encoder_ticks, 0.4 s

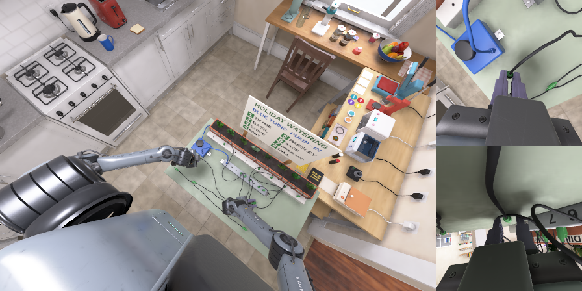R joints 28 7 -114 55 -26 -86 -1, 291 -179 902, 53 -59 -61, 74 67 -1, 25. L joints -19 43 -29 111 -26 -56 23, 282 256 1023, 25 -1 -97, -72 -67 -18, 10. Torso joints 786. Base. Camera 202 31 1891, 25 19 -95, 60 -80 0
2363,2126,749,2668,1749,1072,2033,25,1833,2536,1723,3307,1748,1407,2312,10,786,0,0,2048

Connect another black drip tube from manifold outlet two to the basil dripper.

2375,2125,751,2674,1746,1078,2029,20,1833,2536,1724,3307,1748,1406,2312,0,786,0,0,2048
